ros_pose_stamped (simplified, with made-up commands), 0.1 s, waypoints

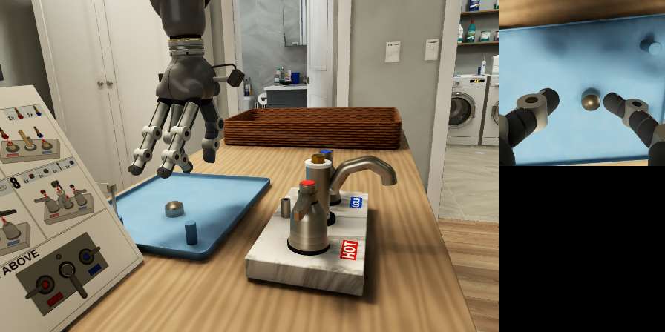R 688 20 960, -1 0 -100, 4 100 0, 47, tips 0 -37 176, 30 124 157, 0 34 178, -30 122 159. Base. Camera 327 537 1117, 43 -86 -28, -90 -43 -5
pose: {position: {x: 0.6883, y: 0.0197, z: 0.9601}, orientation: {x: -0.018, y: -1.000, z: -0.002, w: 0.005}}
gripper: {position: 0.0468}
thumb: {thumb_x: 0.0000, thumb_y: -0.0366, thumb_z: 0.1762}
index: {index_x: 0.0303, index_y: 0.1243, index_z: 0.1574}
middle: {middle_x: 0.0000, middle_y: 0.0336, middle_z: 0.1781}
ring: {ring_x: -0.0303, ring_y: 0.1224, ring_z: 0.1591}
base: {forward: 0.0000, left: 0.0000, turn_left: 0.000}

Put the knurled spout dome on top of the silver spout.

pose: {position: {x: 0.7135, y: 0.0277, z: 0.9472}, orientation: {x: 0.023, y: -1.000, z: -0.002, w: 0.001}}
gripper: {position: 0.0458}
thumb: {thumb_x: 0.0000, thumb_y: -0.0365, thumb_z: 0.1763}
index: {index_x: 0.0303, index_y: 0.1252, index_z: 0.1563}
middle: {middle_x: 0.0000, middle_y: 0.0336, middle_z: 0.1784}
ring: {ring_x: -0.0303, ring_y: 0.1253, ring_z: 0.1561}
base: {forward: 0.0004, left: 0.0000, turn_left: 0.000}
